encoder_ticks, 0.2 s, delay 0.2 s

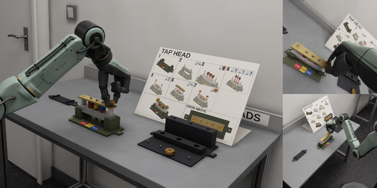R joints 17 12 118 14 -94 -18, 591 -81 116, 0 1 -100, 99 11 0, 10, tips 17 36 149, 22 78 150, 8 54 84, -14 49 75. Torso joints 676. Camera -70 -858 453, 69 66 -29, 71 -71 6
2236,2180,3385,2207,975,1849,10,17,36,149,22,78,150,8,54,84,-14,49,75,676

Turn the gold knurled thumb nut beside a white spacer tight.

2236,2180,3386,2207,974,1850,16,14,33,149,25,81,150,8,54,83,-14,49,75,676
